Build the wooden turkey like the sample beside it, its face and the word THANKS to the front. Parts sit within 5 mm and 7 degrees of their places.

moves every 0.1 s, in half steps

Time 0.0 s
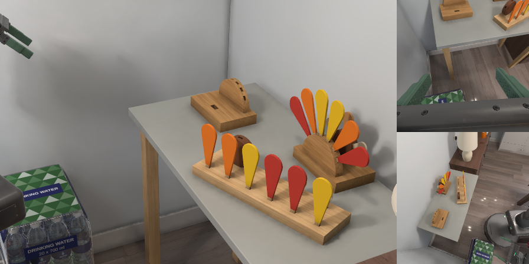C530 R387661635573567515528491404110e353557564

R500500498
B502498502
B509493507
B518485514
B527478521
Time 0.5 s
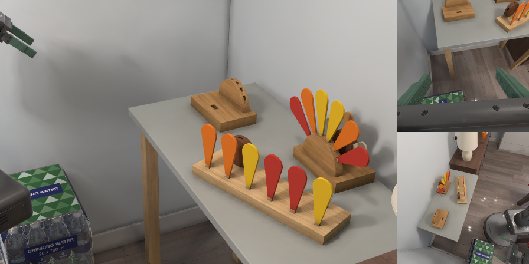C530 R390661637572567517531491405110e357557564

B534472527
R504500501 B541467532
B547463537
B551460540
B552458541
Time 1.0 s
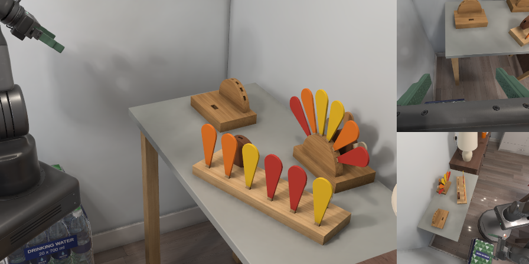C530 R405661647569567526543491410110e380557570

B552458541
B552459541
B549461539
B545464535
B538469530
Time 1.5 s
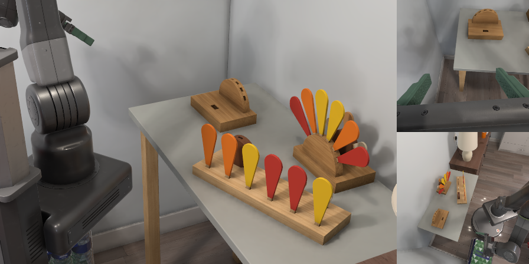C530 R421661660565567536555491417110e407557580

B531475525
B523481519
B515488512
B506495505
hold
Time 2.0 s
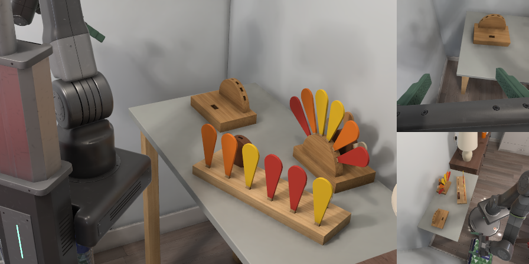C530 R425661665563567539559491420110e418557586

hold
R511500490506512508460 B501500500
R526502480514524516460
R541504467523540522460
R550506457530552528500
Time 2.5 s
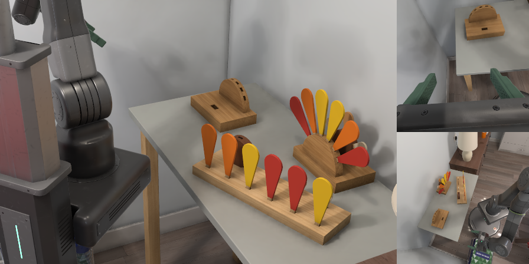C530 R431662660562571534540508409081e420556583

R554506452535560534467
R556506448537566534500
R558506449535568532500
R558506449534568529500
R556506448534568527500
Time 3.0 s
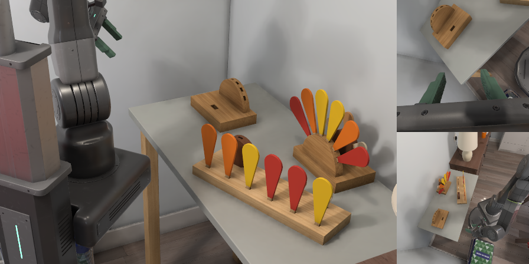C530 R445664646557579522476542413059e429554572

R556506448534570527500
R556506450535572525500
R554506452533572525500
R554506452531572522500
R554506452530574520500
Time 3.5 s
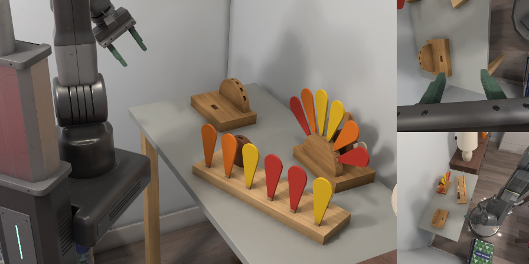C530 R460666633549586512422550464059e435554560

R554506452530576518500
R552506451530576518500
R552506451529576518500
R551506453527576515500
R551508455526576513500
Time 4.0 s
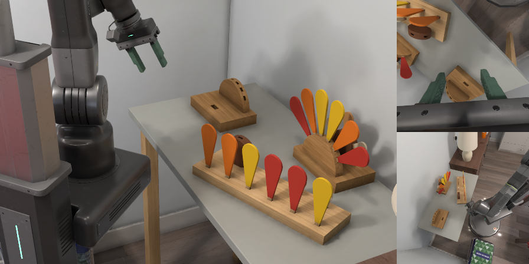C530 R474668620540591504414536537059e434554551

R551508455526578513500
R551506455526578511500
R551506455524578510500
R551506455522580510500
R553506456520580509500
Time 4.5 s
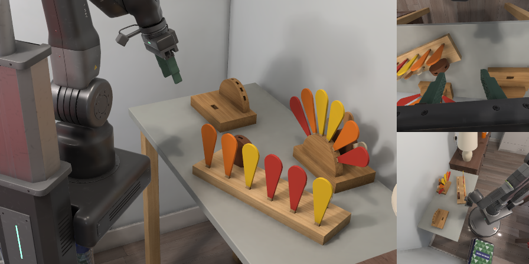C530 R487669608531595499462513591059e429554551

R551508455521580507500
R551508455519580507500
R551508455517580506500
R550508457517578506500
R545506462515570506500
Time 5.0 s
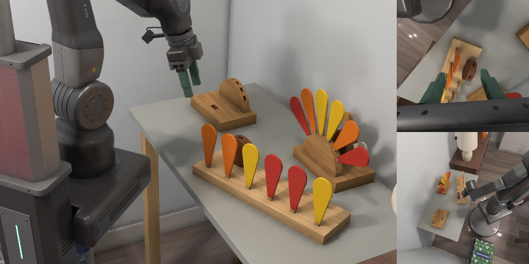C530 R501672596522597497533496594059e430554559

R537504468511560505500
R527504476508544502500
R518504484504530501500
R508502492502516500500
hold
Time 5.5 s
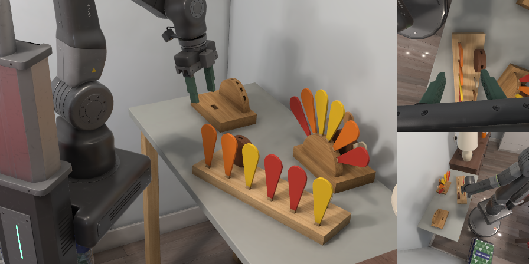C530 R506673591519598496560492579059e434554563

hold
hold
hold
R505500495500508500500
R511502490502518500500
R516502486503528503500
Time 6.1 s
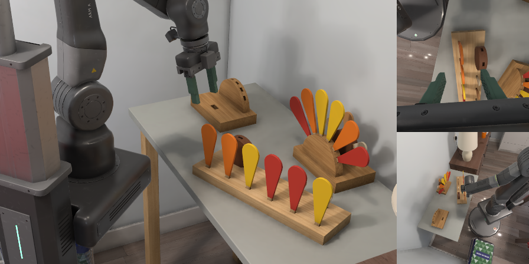C530 R508673590518598495567491574059e435554564

R519502482503534503500
R522504479504536501500
R522504479504538501500
R524504479505538503500
R524504479505538503500
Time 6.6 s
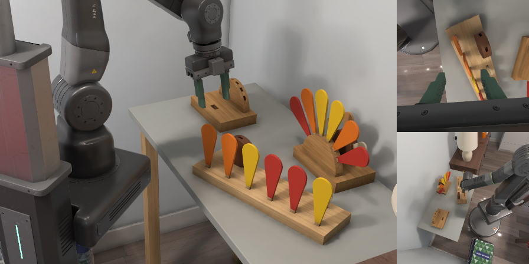C530 R514674585513599494588491547059e440554567

R522504479503538503500
R522502479504538501500
R522504479504538501500
R522504479503538503500
R522504479503538503500
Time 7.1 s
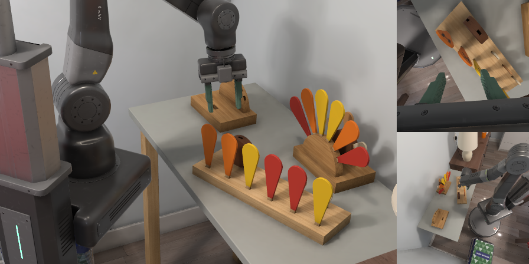C530 R520675579509599494599492513059e447555570

R524502479504538501500
R522502479504538501500
R522504479503538503500
R521504481503538503500
R521504481504538501500
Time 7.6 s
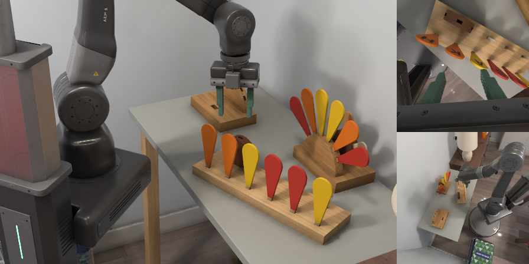C530 R526676573504600495597495477059e454556571

R521502481504538501500
R522502479506538501500
R524504479506538501500
R521504481503536503500
R518504484503534503500
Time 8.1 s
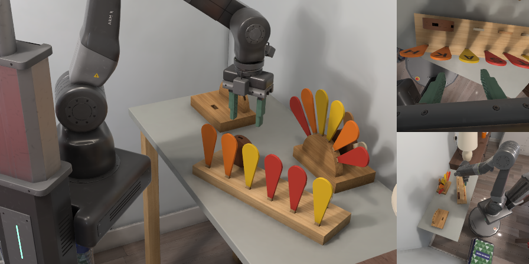C530 R532677568501600498585498448059e462557570

R516502486504530501500
R514500487502524500500
R509500490502516500500
R503500497500508500500
R500500500500504500500
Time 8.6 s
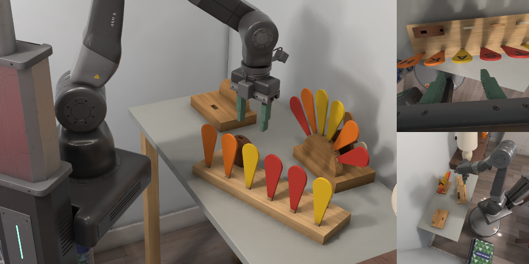C530 R535678565500600500574500433059e465558569

hold
hold
R498498500
hold
hold
R496498501
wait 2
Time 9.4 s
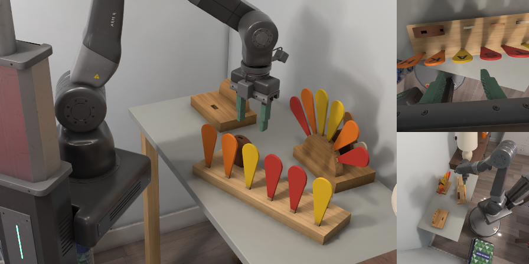C530 R535678565500600500573500432059e465558569

hold
R498518501
R499540504
R501564504
R501576504
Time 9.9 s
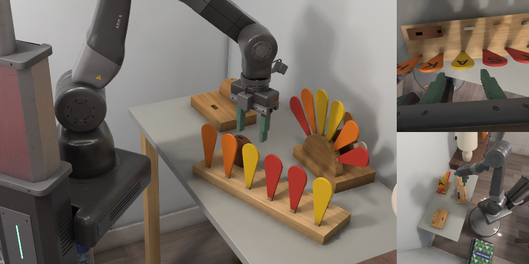C530 R536688566500600500573500432059e471560570

R499574504
R497562503
R496546501
R498530500
R498514500
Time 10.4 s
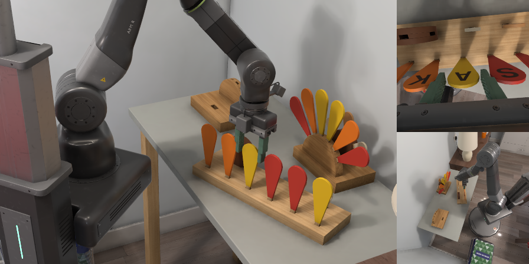C530 R536701566500600500573500432059e483566573

hold
hold
R498498501500498500460
R498498500500498500460
R498498500500500500460
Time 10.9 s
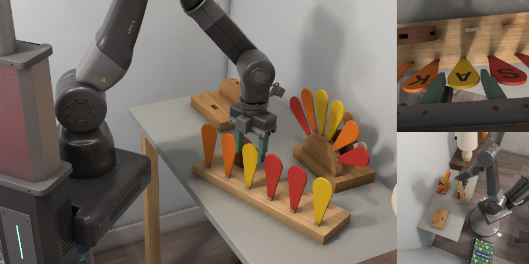C530 R536701566500600500574500433059e483566573

hold
hold
R500500502500500500490
R500500502500500500490
R498500500500500498490
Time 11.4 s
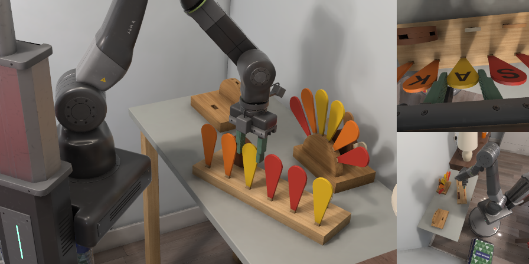C530 R536701566500600500574500433050e484566573

hold
hold
hold
R500500502498500500500
hold
hold
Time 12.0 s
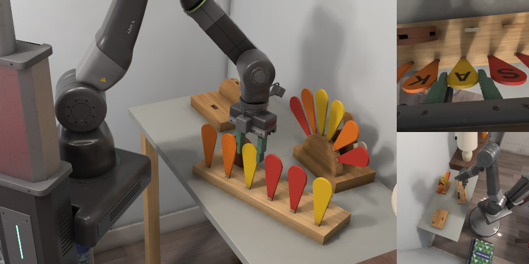C530 R536701566500600500574500433050e483566573

R498500500
hold
R498490500
R498472500
R499452504500498500500
R499436510499492498500
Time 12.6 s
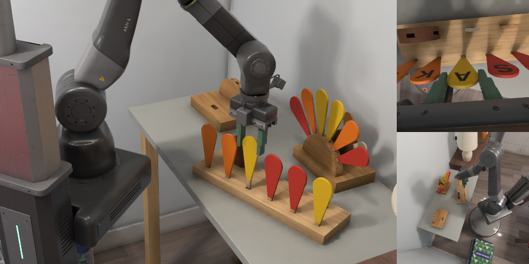C530 R536694567500600500575500433050e479564572

R503428530497478497500
R506426557495458497500
R509434579493442496500
R505442592490432498500
R500450599488428499500
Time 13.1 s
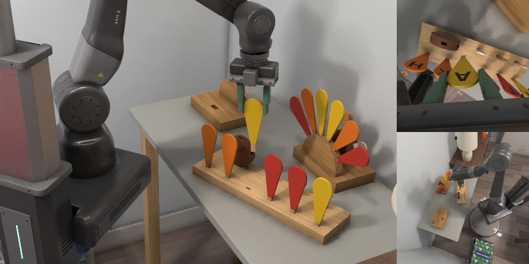C530 R537677585505600494597494475050e466559576

R497456602487426501500
R492468605489426503500
R489480609490428506500
R486488610492430506500
R485494610494430509500
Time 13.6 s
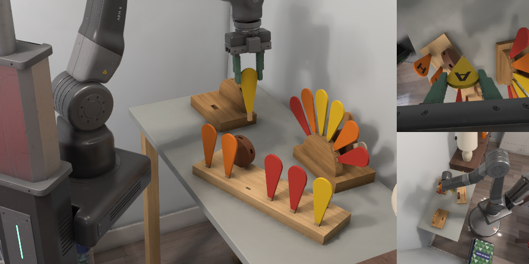C530 R535670613507599488591498541050e463560585

R485498610494430509500
R485498610492432508500
R485498610492432508500
R485498610492434508500
R485500610492434508500
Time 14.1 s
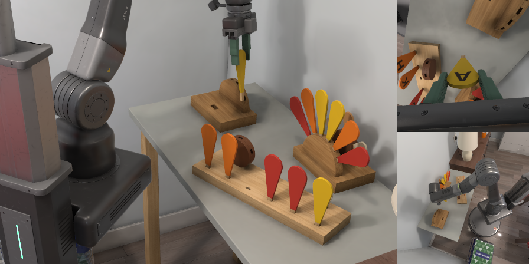C530 R532670643508598484549510586050e465565600

R485500610492434508500
R485500608491436510500
R485498608491436510500
R485500608493436511500
R483504607494438509500
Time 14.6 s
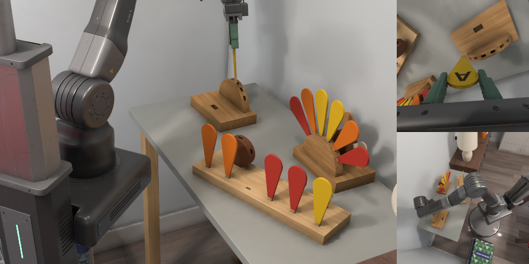C530 R528670672509598481491520598050e467574618

R486508597494442509500
R487512583494450509500
R492514564494462507500
R493514544497474503500
R496508524500484502500
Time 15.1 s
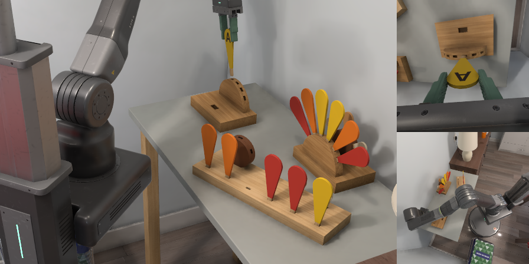C530 R525674691511597480455523586050e467585632

R498502508
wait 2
R499498498
hold
R499498496
hold
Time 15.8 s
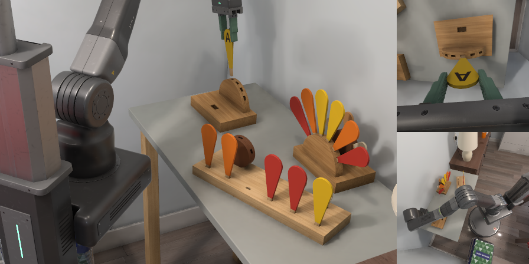C530 R526674691511597480454523586050e467586633

hold
hold
R500504498
R502510499498500500500
R503516497
R501516496
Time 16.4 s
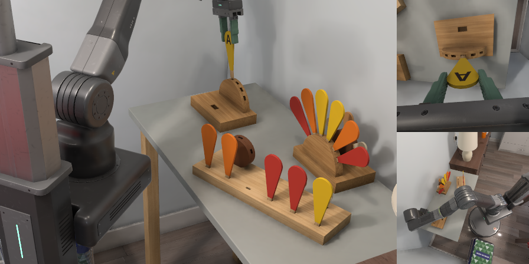C530 R526676691511597479454523586050e468587634

R501520494
R501522494
R501524494
R501520494
R499510496
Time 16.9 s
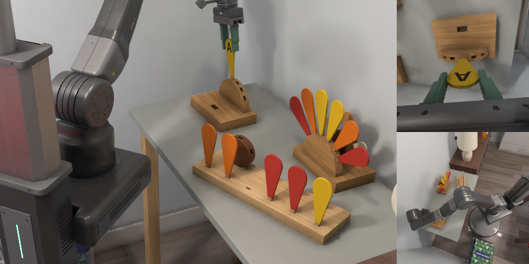C530 R527682690511597479454524586050e469588635

hold
R499504498
hold
R499504498500500500510
R499504498500500500508
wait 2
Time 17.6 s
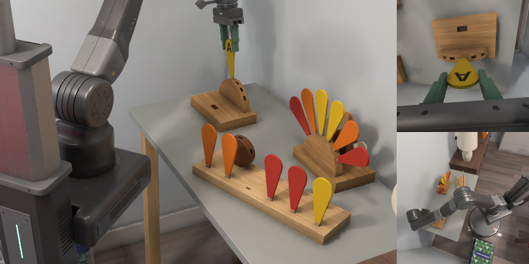C530 R527682690511597479454524586053e469588635

hold
hold
hold
hold
hold
R498486501
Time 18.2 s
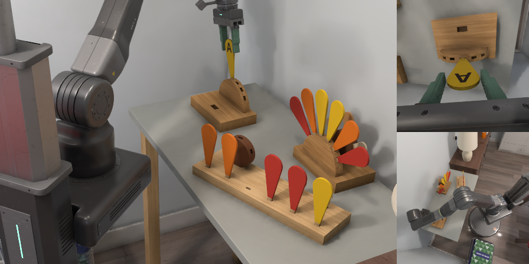C530 R527683690511597479454524586058e469588635

R495470503
R496448501502504500500
R498432493504510501500
R504434468508522500500
R510446443511534499500
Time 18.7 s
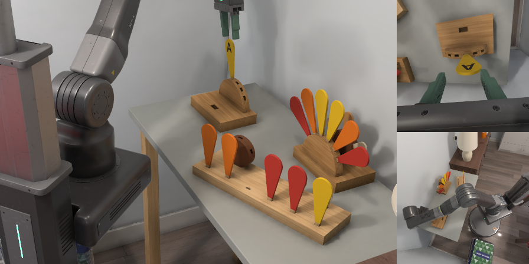C530 R527670688509598481461521590058e468583629

R521466417509544498500
R527486402508548500500
R531502394506550500500
R531508392505552497500
R531512392505552497500
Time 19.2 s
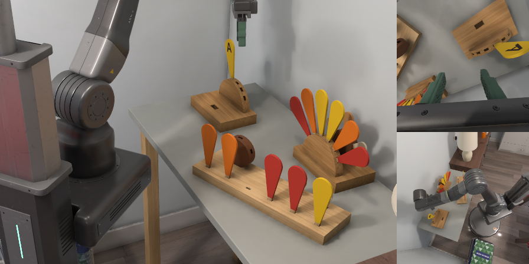C530 R534667663503599486504514599058e470573613

R531512392504550499500
R531512394504550499500
R531512394502550499500
R529512394502550499500
R529512394503550497500
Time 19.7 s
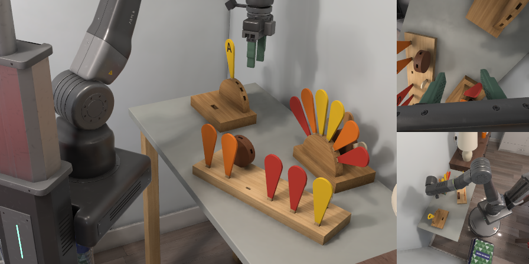C530 R543670635498599489548510587058e474568600

R531514394503550497500
R531514394502550499500
R529514394502552499500
R529512394500552498500
R529512394500550498500
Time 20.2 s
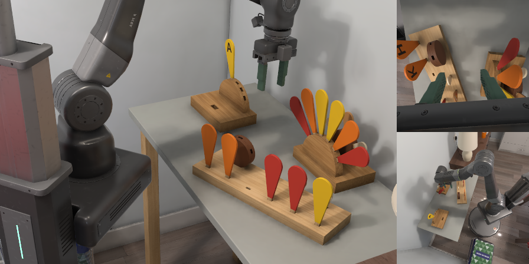C530 R551674607496600493583507555058e479566588

R531514396502550499500
R529514394502552499500
R529514394500552500500
R529514396500552500500
R531514396500552498500
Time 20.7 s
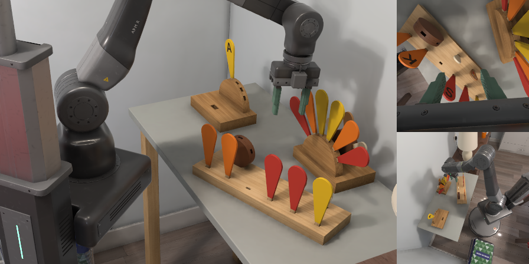C530 R560679579494600498599507511058e486568577

R531514394500552498500
R529516394502550500500
R531516396502550500500
R531516396500552500500
R528516400500550500500
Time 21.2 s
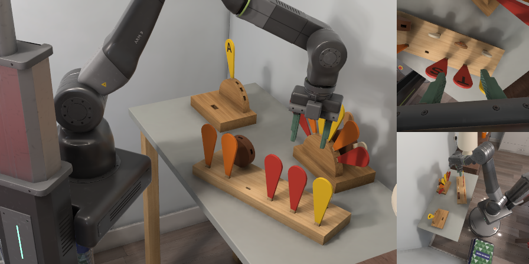C530 R568683551493600502593507464058e496573565

R525518403500548500500
R521520417502542500500
R516520436502534500500
R511514457500522502500
R506510475500512502500
